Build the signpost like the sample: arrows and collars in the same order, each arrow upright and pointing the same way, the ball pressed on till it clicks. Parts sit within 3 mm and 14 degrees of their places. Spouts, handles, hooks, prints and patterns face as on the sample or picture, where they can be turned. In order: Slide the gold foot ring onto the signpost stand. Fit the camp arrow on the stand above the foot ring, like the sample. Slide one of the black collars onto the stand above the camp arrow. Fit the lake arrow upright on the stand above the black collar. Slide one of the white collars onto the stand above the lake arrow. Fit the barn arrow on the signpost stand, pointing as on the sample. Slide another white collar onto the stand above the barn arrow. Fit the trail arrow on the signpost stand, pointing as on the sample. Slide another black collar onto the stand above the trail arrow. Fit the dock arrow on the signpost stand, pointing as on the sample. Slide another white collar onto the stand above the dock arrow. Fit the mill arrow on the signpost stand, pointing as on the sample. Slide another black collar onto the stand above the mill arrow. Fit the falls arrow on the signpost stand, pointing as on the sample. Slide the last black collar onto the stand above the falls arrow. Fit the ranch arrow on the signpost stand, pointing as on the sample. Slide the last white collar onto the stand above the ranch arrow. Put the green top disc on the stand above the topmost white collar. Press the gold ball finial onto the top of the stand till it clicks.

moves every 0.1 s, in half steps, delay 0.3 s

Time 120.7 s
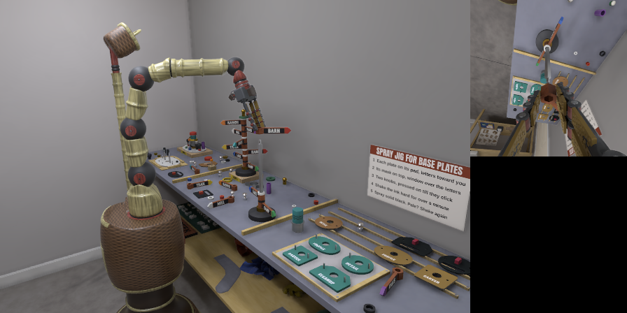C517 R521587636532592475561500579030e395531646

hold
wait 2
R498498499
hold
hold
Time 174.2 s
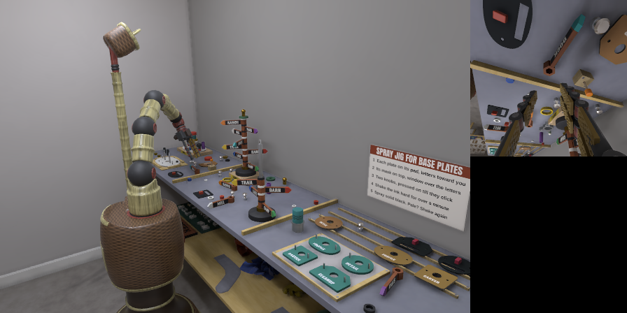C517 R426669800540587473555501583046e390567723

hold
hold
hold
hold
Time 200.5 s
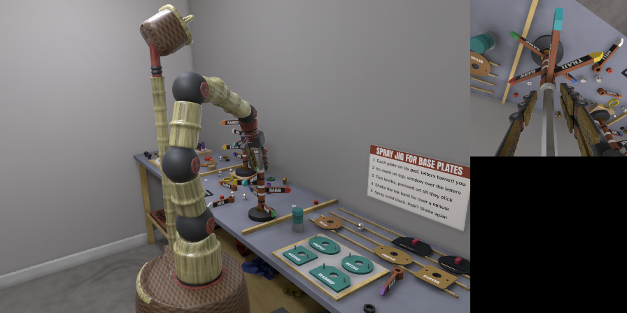C517 R521630631520592535413500549046e463533516

R450522541500500500500
R449542568503498499500
R448552578504498499500
R446552578507498498500
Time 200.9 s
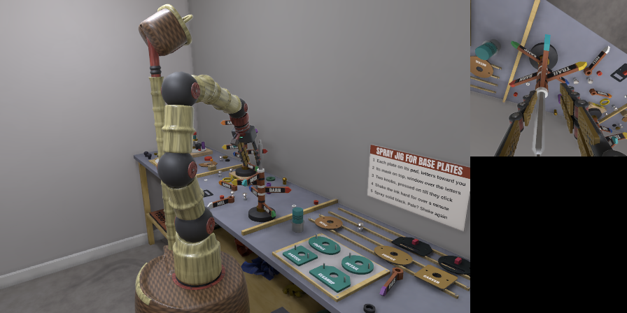C517 R511625628520591537412500548046e461533512

R447552576
R446552578504496499500
R448554580506496500500
R448556580507496498500
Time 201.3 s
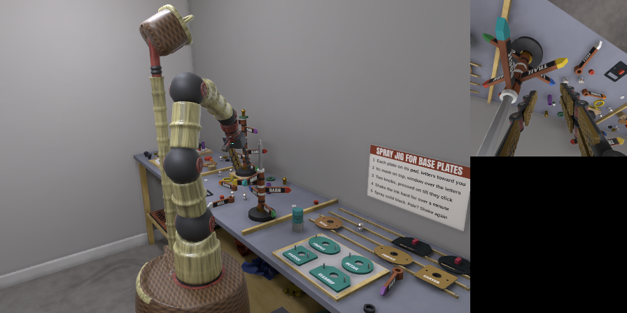C517 R502635643521590538412500548046e463534522

R451558577
R457564570504498499500
R473576561504498499500
R485586548
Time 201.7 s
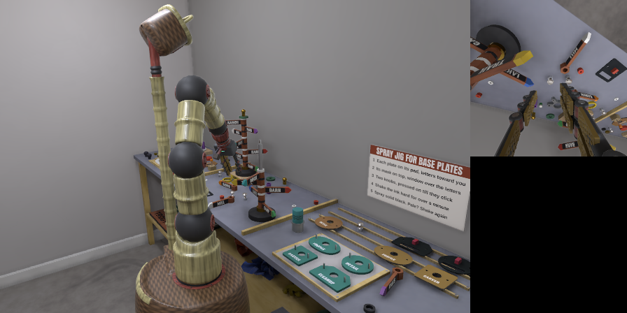C517 R490648663522588541411501546046e464539544

R496582532
R502566521
R503544511
R503526505
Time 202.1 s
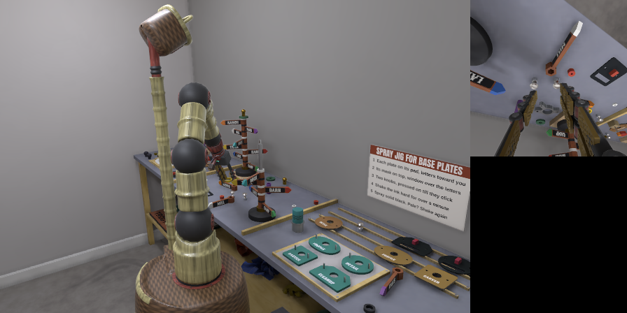C517 R485663674522588542411501545046e464545557

R502510501
hold
hold
hold
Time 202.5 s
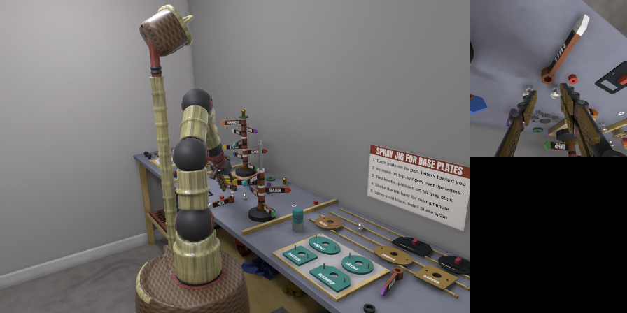C517 R485675678522588543411500545046e464551565

R500512500502498501500
R503530505
R504544508
R505546512
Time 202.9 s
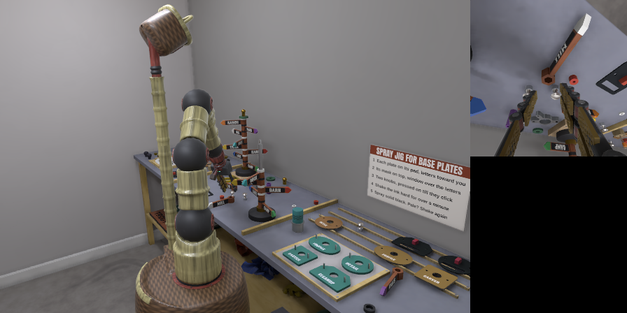C517 R485675678522588543411500545046e464551565

R505538506
R501520503
R501504498
R499500497
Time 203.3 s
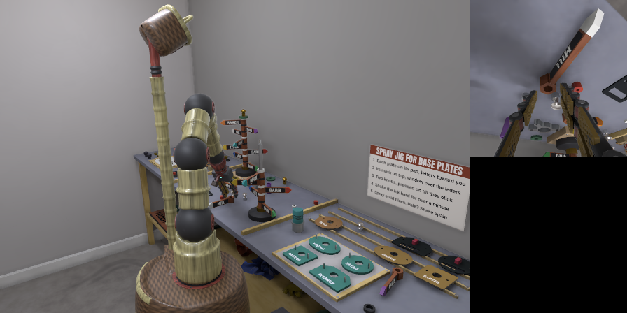C517 R487686681521588543410500544046e465556571

hold
R499498497500498500475
R499496497
hold
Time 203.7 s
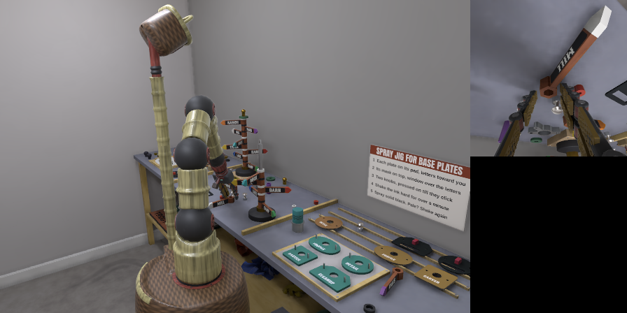C517 R487687681521587544410500544046e466557572

hold
hold
hold
hold
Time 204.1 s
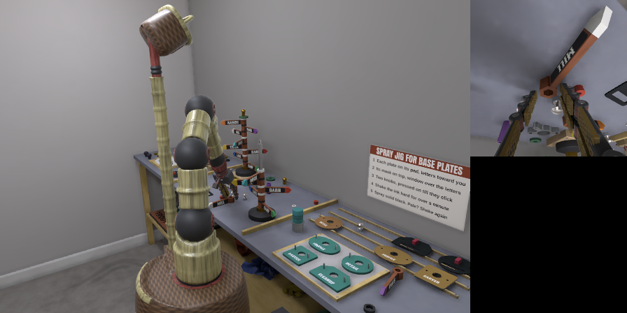C517 R487687681521587544410500543041e466557572

hold
hold
hold
R498480493
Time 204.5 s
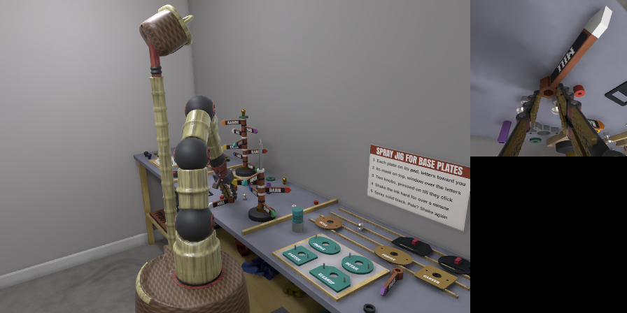C517 R487687681521587544410500543030e466557572

R495460488
R491428482501504498500
R491408476501508498500
R494394471500516500500
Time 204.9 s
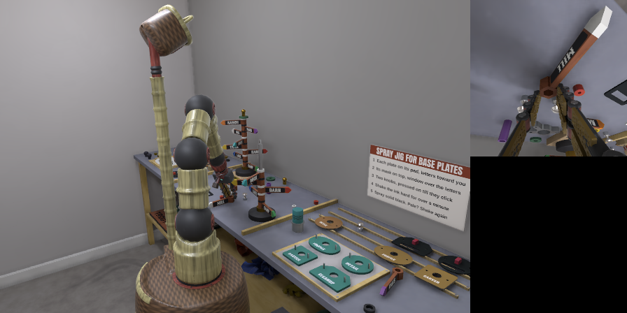C517 R487684680521587544410500543030e465555570

R499400468499524502500
R505418472498532499500e490474472
R510444474498536499500e493486489
R514464481500538500500e493498502
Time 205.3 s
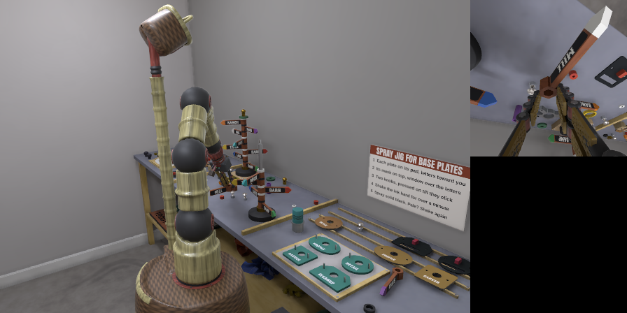C517 R486664674525587542415499553030e463547557

R514476481500540500500e495506511
R516478482500540500500e495506515
R516476482500538500500e497506518
R519472481500538500500e499506516
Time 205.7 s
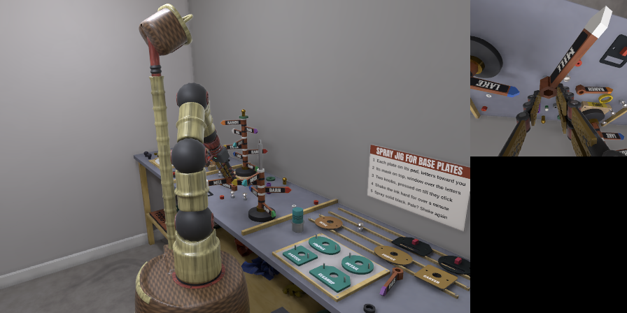C517 R488656670534587535430499571030e462544555

R521466479501540498500e499504516
R522456477499540497500e500502515
R522448476498538499500e503500511
R525438474500538500500e504498508
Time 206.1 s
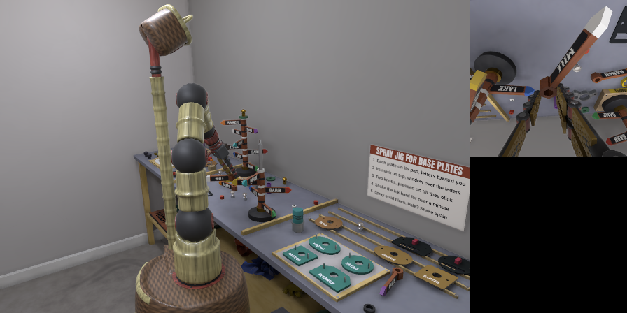C517 R492651666543587522456499590030e461545556

R527428473500538500500e505494504
R528414471500538500500e506492506
R529406467500540500500
R532398466501540498500
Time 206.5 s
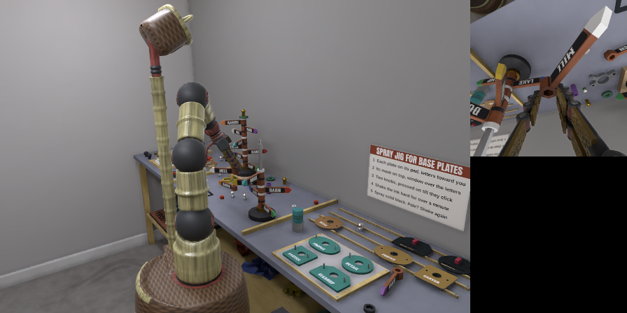C517 R498638661547588509483499598030e462543556

R534398466498538499500
R534396466498538499500
R534396465498538499500
R538402459498538499500
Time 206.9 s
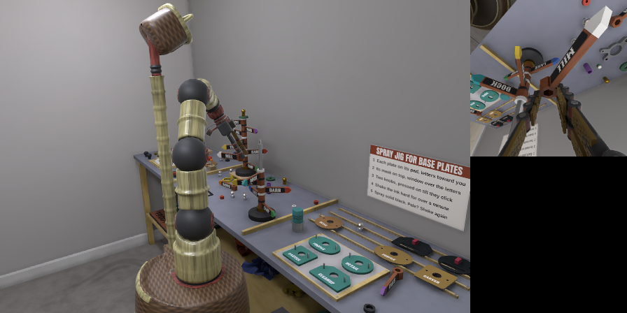C517 R504618654548588496511499599030e464541554

R542410454498538499500
R548418446499538497500
R551428443501538498500
R547444443501532498500
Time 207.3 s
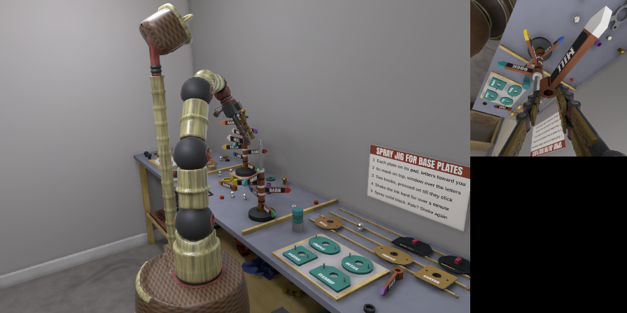C517 R512598647544588482538500593030e467539555

R540462452498526499500
R527484467498516499500
R514500483498508499500
R502504492
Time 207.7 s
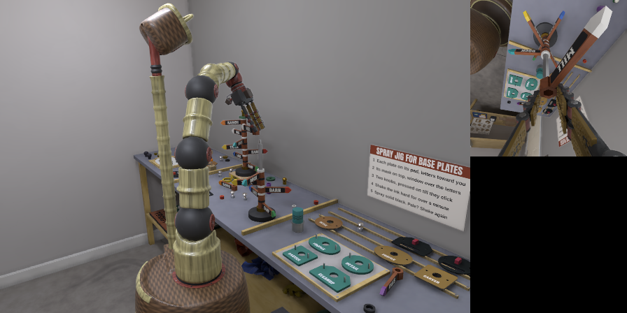C517 R522587635539588472559500581030e471538554

hold
hold
R499496496
hold
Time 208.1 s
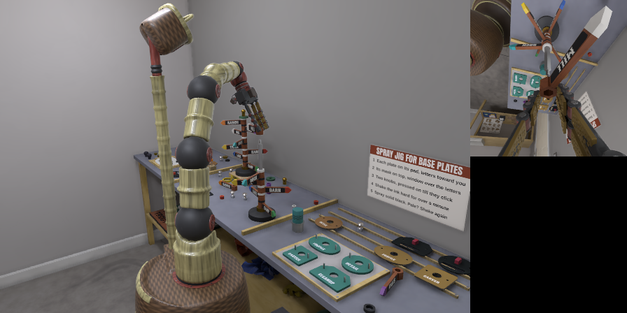C517 R524588634538588470562500579030e472538554

hold
R499512497
R497526495
R497532495
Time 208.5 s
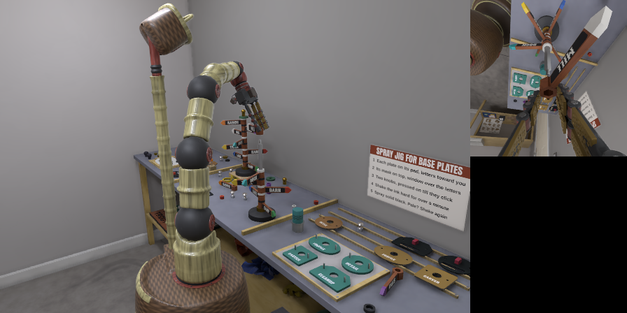C517 R524588634538588470562500579030e472538553

R497530495
R499532497
R499532497
R499532497
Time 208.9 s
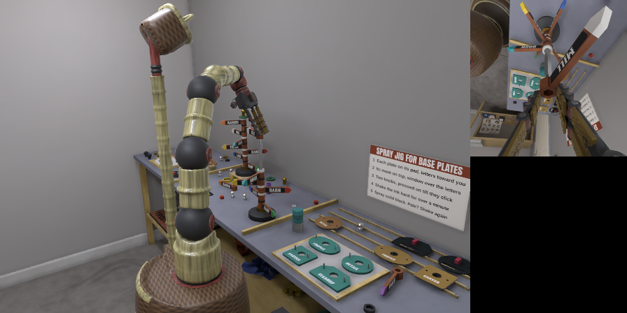C517 R524594633538588470562500579030e471539553

R497536495
R499552497
R499570497
R499584497
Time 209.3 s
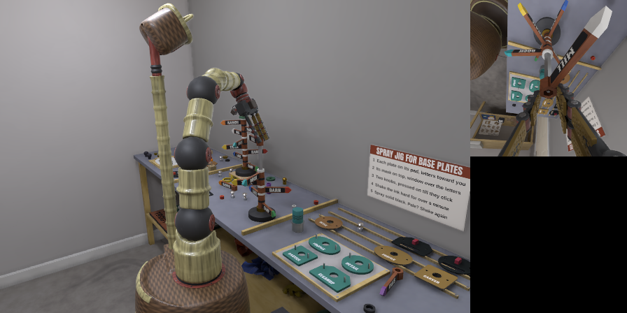C517 R524601633538587470562500579030e471539553

R499584497
R499570496
R497550495
R497532497
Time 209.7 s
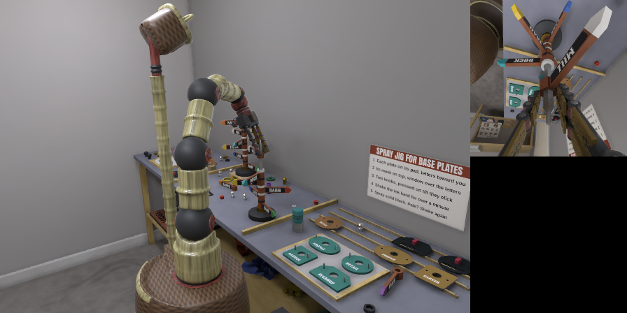C517 R525619634538587470562501579030e472541555

R499518497502500501514
R499508497
hold
hold
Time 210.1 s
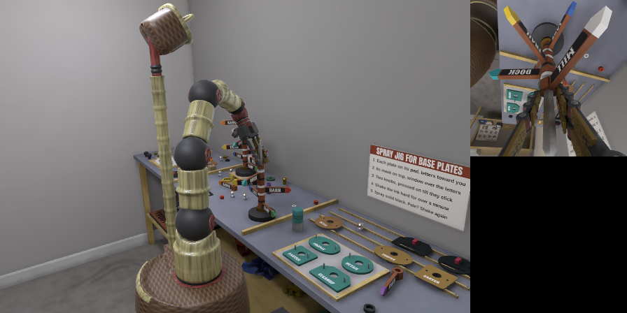C517 R524628634538588470562500579030e472542555

hold
hold
hold
hold
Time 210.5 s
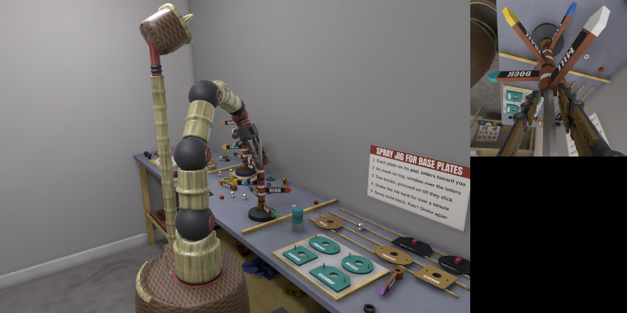C517 R524629634538588470562500579044e472542556

R493480502
R485462508
R477436514
R474422515500498500500
R489426503500496500500
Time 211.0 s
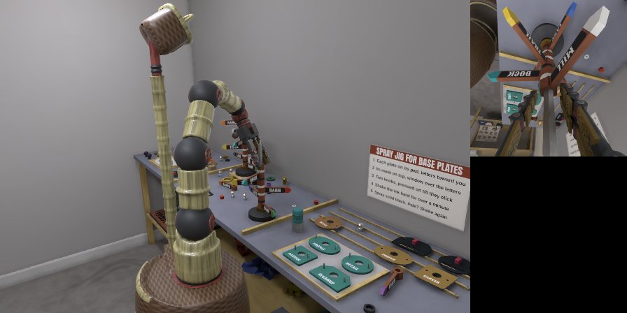C517 R524626634538588470562500579044e472542556

R511448485500494500503
R542480461502492501500
R564512443501490503500
R573532428501488503500
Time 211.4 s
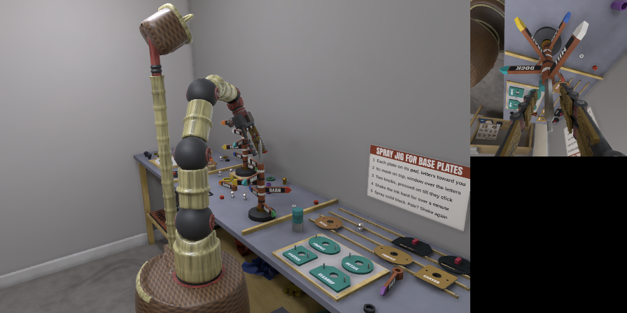C517 R520612636538588471560500580044e471540553

R572536424502488501500
R566536418500488500500
R561536412500488500500
R554536408502486501500
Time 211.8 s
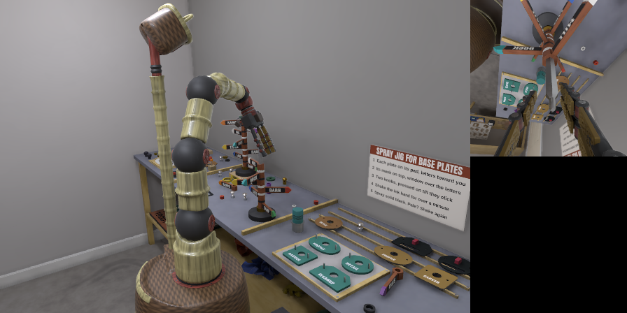C517 R534616624539589475554500584047e472537542

R549532404502486501500
R539530397501486503500
R531528394501488503500
R525526393500488500500
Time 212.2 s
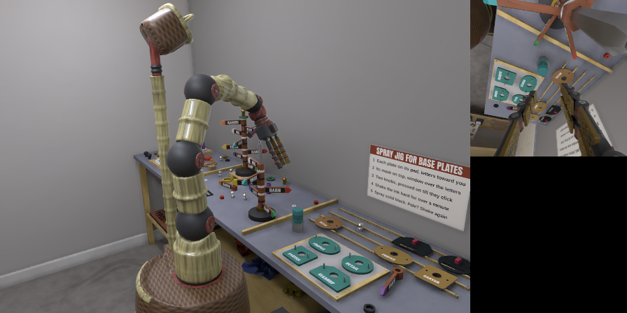C517 R547624606540589480545499589047e470535529

R521524391500488500500
R520524389499488502500
R522524390499488502500
R524522390499488502500
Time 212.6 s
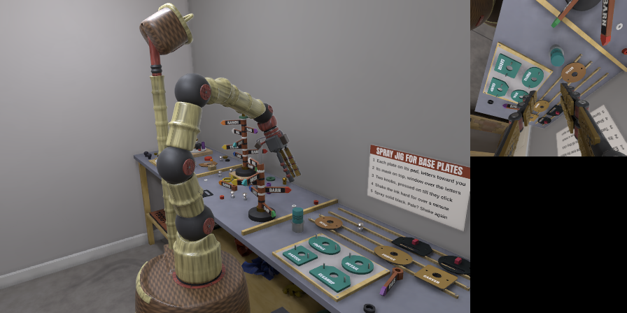C517 R554631584541590485537499593047e463535516

R526522391499488502500
R528522391500490500500
R528522391500490500500
R528520389497490501500
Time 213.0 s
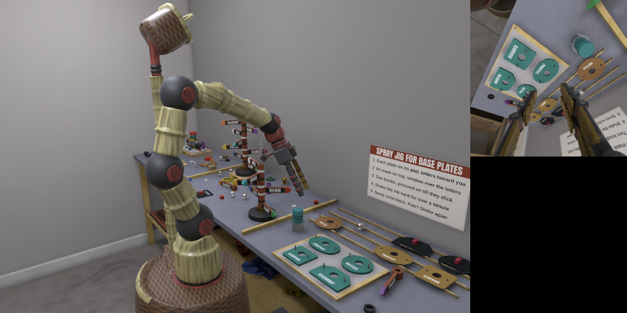C517 R559637561540591489528499596047e454535508

R530520390497490501500
R532522391500490500500
R532522391500490500500
R532522391497492501500
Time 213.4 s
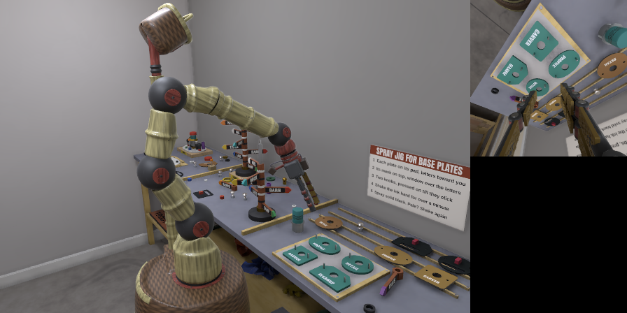C517 R565642539540591493520499598047e449536509

R532520391497492501500
R534520391497490501500
R532522391497490501500
R534522391497492501500
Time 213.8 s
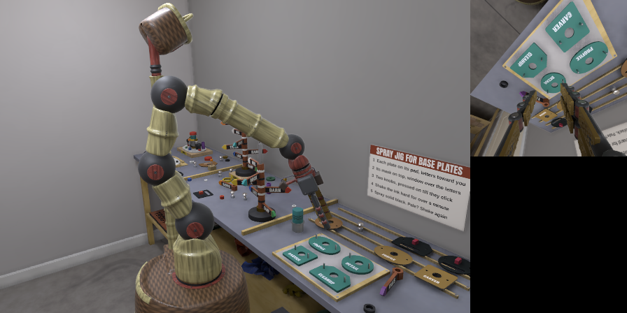C517 R572647516540592496513499599047e454535513

R534522391498492499500
R535530396498492499500
R535542402497492501500
R535560416497492501500
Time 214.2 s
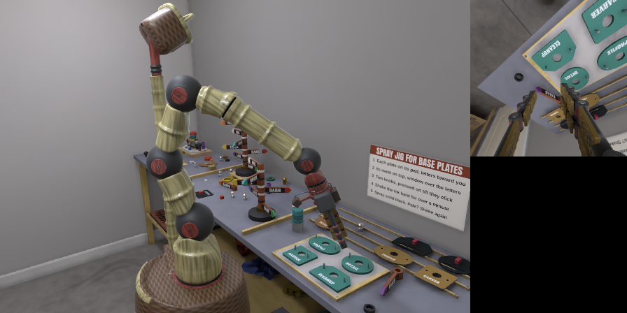C517 R578652496539592499506499600047e463535513

R533574435
R525578460500498500500
R519568481498498499500
R510548495
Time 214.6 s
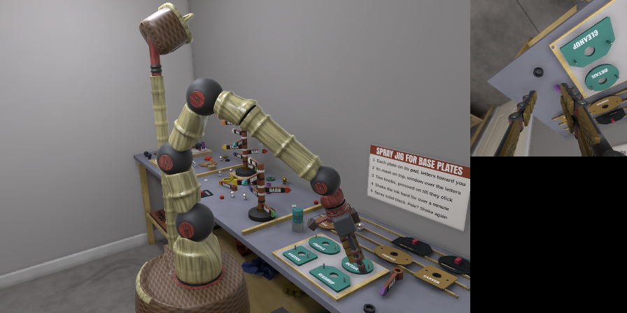C517 R587663474538593501499499600047e483540504

R506528502
R501510503
R499502502
hold
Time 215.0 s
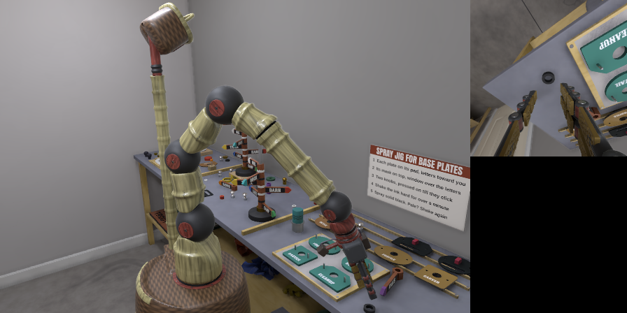C517 R590676470538593501498500600047e492544500

hold
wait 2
R497498503
hold
R499496504
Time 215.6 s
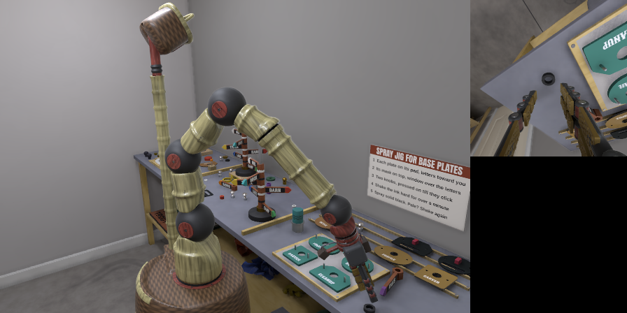C517 R591677470538593501498500600047e492544500

hold
hold
hold
R497508501
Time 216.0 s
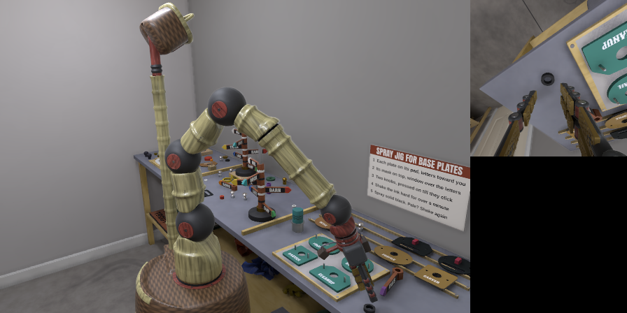C517 R591677470538593501498500600047e492544500

R500520500
R503534499
R504540499
R504538501
R504528501
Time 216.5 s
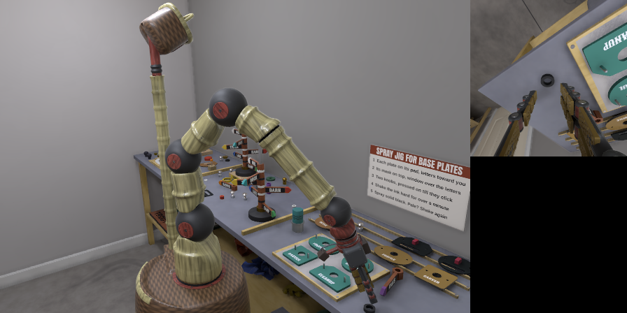C517 R591680470538593501498500600047e495546499

R502518501
R500510500
hold
R497500501
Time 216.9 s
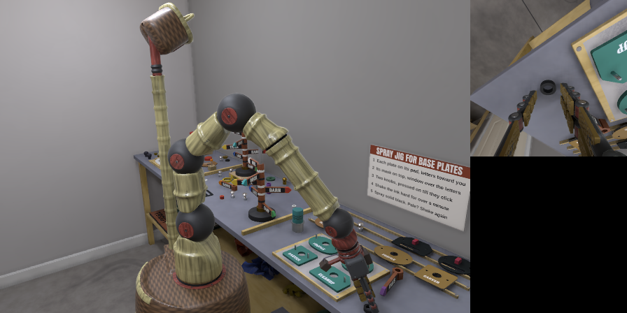C517 R593689470538593501498500600047e500549497

hold
R497500501500500500479
hold
hold
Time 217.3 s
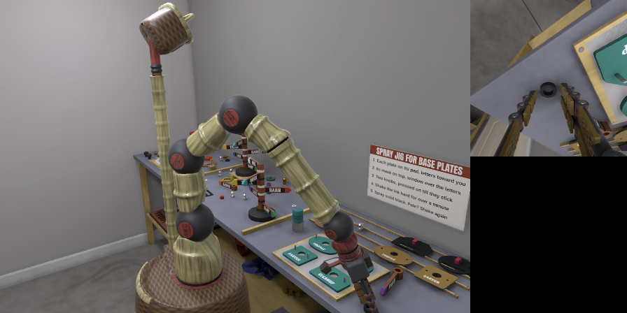C517 R593689470538593501498500600047e500550497

hold
hold
hold
hold
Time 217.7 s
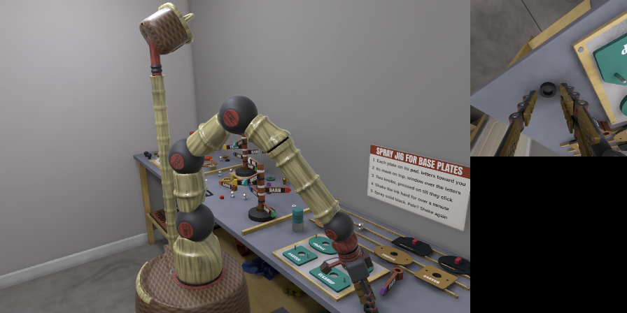C517 R593689470538593501498499600044e500550497

hold
hold
R498500499500500500494
hold
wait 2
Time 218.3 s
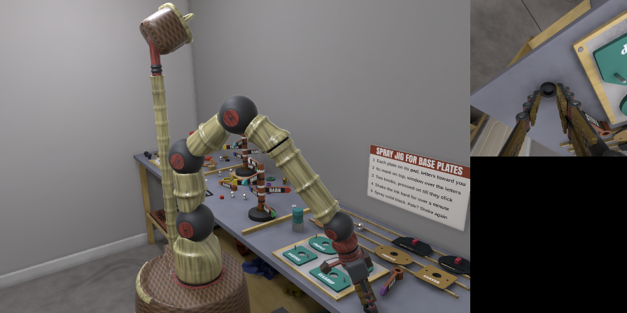C517 R593689470538593501498499600031e500550497

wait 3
R494484500
R489462501
R484428505
R477406514
R471398526
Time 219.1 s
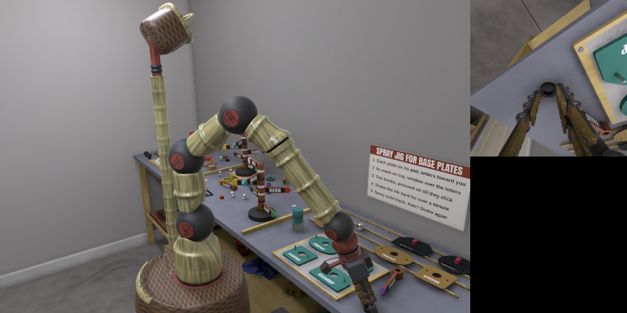C517 R592688470538593501498499600031e498548498

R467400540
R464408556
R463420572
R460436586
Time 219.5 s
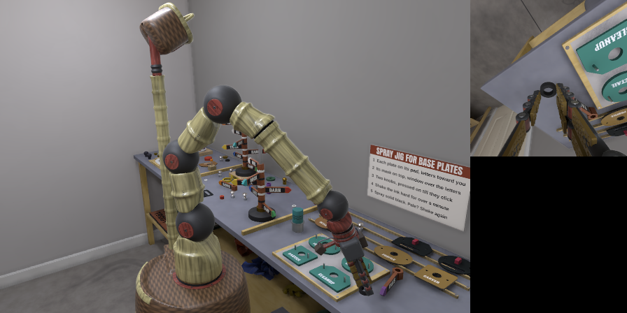C517 R587669474538592501498500600031e483540505

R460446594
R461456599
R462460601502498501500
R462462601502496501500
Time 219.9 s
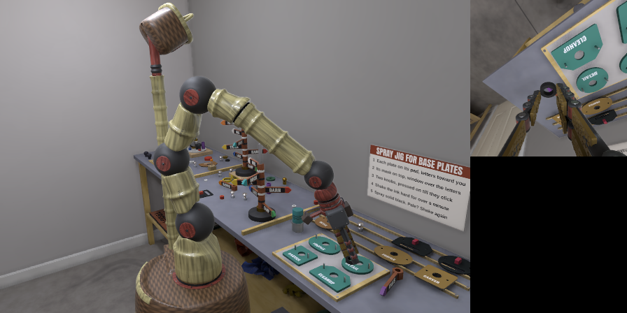C517 R580654489538592500499500600031e465535512

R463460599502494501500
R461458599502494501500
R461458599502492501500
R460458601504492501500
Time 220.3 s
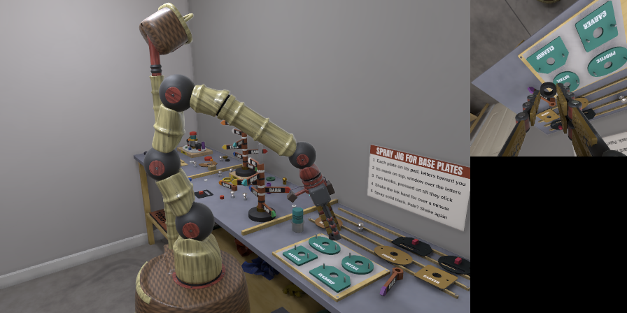C517 R573647508538592500498501600032e455535514

R461458599503490503500
R461456599501488503500
R461454599502486501500
R461452597504484501500
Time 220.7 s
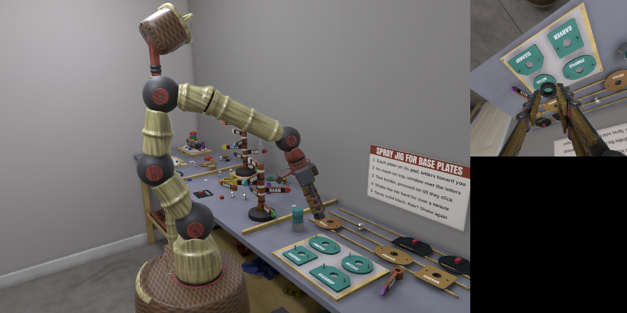C517 R564638531538592502493501600031e443535509

R461452597504482501500
R461452597504482501500
R459452596501480503500
R460450594501478503500
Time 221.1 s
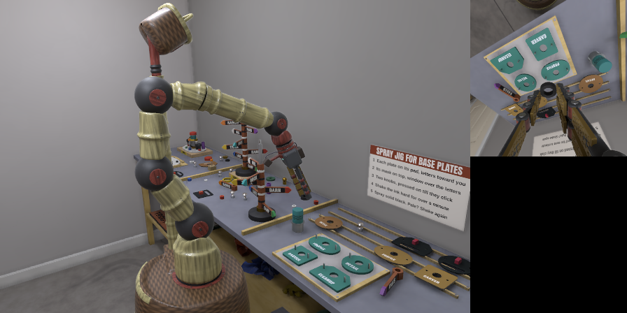C517 R557630549538592505484501599031e441535504

R460448594502476501500
R461446592502474501500
R459444592502472501500
R459444592503468503500
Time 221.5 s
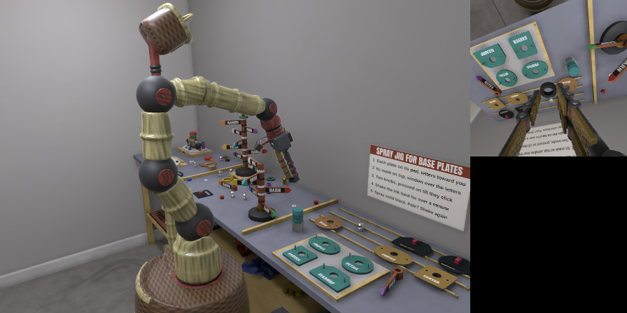C517 R548619572536593511469501595031e445534499

R459444592503466503500
R460446594502466501500
R459448596502466501500
R459450596502466501500
